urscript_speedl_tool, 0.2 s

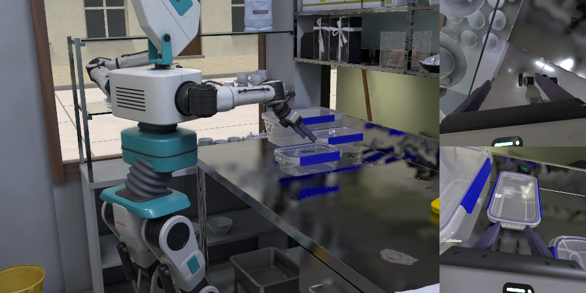R 378 513 2106, 66 71 26, 38 -1 -93, 70. L -250 399 2158, -1 100 0, 81 1 -58, 125. Camera 592, -1 25 97, 100 3 0

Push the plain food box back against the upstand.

speedl(in_tool([0.051, -0.001, 0.055, 0.00, 0.00, 0.00]), a=5) # right
rq_move(116) # right
speedl(in_tool([0.000, 0.000, 0.000, 0.00, 0.00, 0.00]), a=5) # left
rq_move(7) # left
